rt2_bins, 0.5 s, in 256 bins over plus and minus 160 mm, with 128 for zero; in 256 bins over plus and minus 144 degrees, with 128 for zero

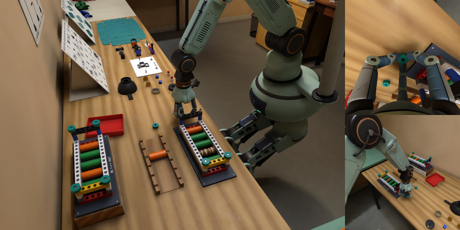R 420 64 19, 0 0 -100, -8 100 0, 19, tips 0 -16 145, 16 9 146, -14 9 146. Base. Camera 647 838 683, -17 -75 -64, -97 25 -3

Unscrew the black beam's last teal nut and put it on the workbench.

0 128 127 122 128 128 128 246 127 119 132 141 135 137 116 133 135 128 128 128
